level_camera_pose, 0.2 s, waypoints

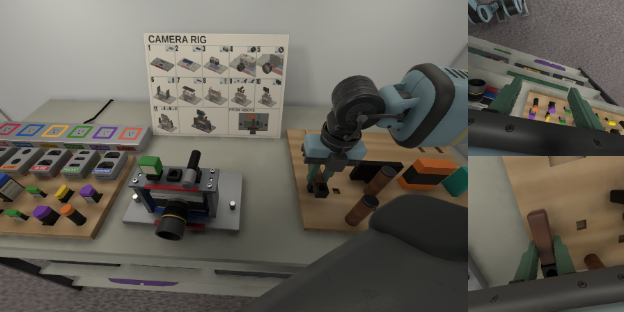R 205 390 296, -1 100 0, 100 1 -7, 23. L -349 193 11, 0 100 0, -100 0 -3, 70. Base. Head -27 47. Camera 463, 0 73 69, 100 0 0
R551597324499600500600501493023 L413548253500600500400500497070 B500500500 E500500

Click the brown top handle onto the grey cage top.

R551588324499600500600501493000
